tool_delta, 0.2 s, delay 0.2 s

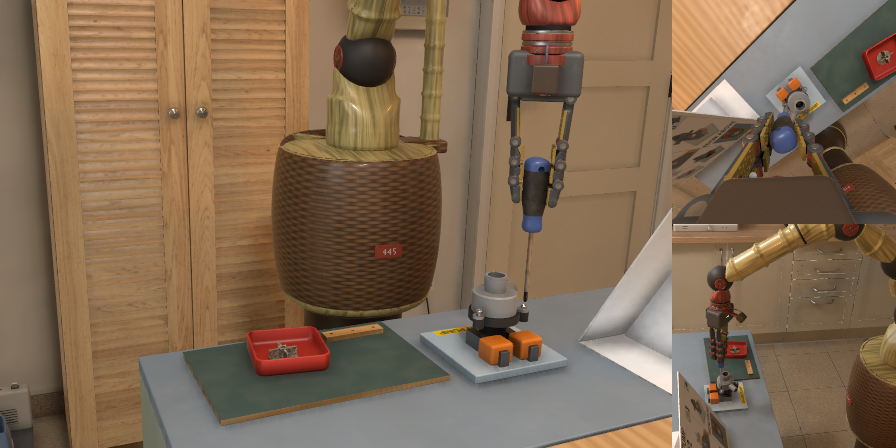R 270 200 963, 1 100 0, -97 1 25, 31. Base. Camera 445, 0 26 97, 100 -2 0

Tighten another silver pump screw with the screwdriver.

R499497500501500390490 B500500500
